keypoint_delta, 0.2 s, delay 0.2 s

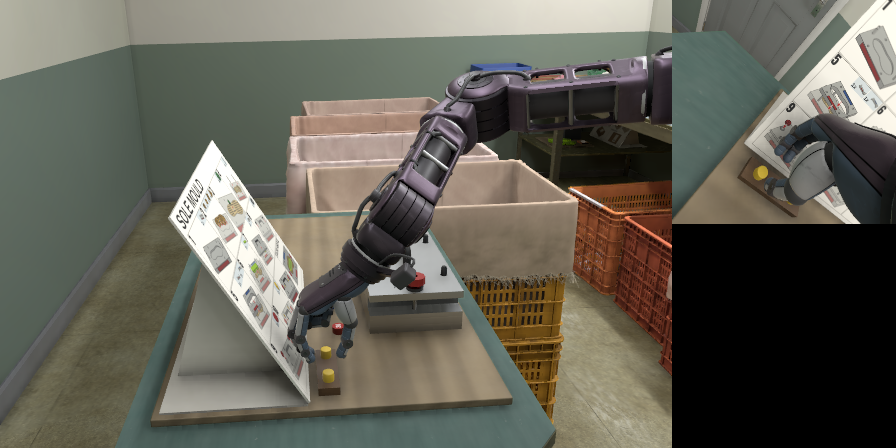R -22 421 697, 0 100 0, -100 0 -5, 27, tips 13 20 104, 20 59 105, 5 59 105, -8 34 56, -18 33 50. Base. Camera 483, -1 34 94, 100 2 0

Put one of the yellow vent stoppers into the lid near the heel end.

R500509496499499500499499499t500500500i500500500m500500500r500500500l500500500 B500500500
